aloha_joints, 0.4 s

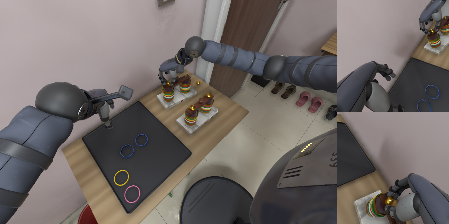R joints 49 28 -49 89 42 -69 17, 621 -112 133, 0 0 -100, 89 45 0, 17, tips 15 31 125, 24 63 125, 6 63 125, -10 41 57, -21 40 52. L joints 91 59 -93 114 70 -57 36, 539 199 253, 0 0 -100, -90 43 0, 64, tips 15 -7 124, 24 -86 126, 6 -86 126, -10 -40 66, -21 -38 59. Torso joints 751. Base. Camera 209 222 645, 45 -35 -82, -65 -76 -3
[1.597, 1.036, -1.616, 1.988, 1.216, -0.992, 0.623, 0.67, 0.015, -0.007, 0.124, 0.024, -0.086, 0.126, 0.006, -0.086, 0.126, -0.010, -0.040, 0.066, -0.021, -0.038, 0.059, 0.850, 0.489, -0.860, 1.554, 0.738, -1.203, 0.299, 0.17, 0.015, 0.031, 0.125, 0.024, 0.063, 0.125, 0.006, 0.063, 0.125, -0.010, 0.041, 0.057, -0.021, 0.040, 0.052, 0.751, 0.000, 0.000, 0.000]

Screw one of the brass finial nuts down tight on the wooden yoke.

[1.597, 1.033, -1.616, 1.986, 1.215, -0.992, 0.624, 0.67, 0.014, -0.007, 0.124, 0.023, -0.086, 0.126, 0.006, -0.086, 0.126, -0.010, -0.040, 0.065, -0.020, -0.039, 0.058, 0.818, 0.309, -0.856, 1.559, 0.223, -1.589, 1.045, 0.02, 0.016, 0.046, 0.120, 0.023, 0.057, 0.123, 0.006, 0.056, 0.122, -0.011, 0.042, 0.056, -0.021, 0.042, 0.051, 0.751, 0.000, 0.000, 0.000]
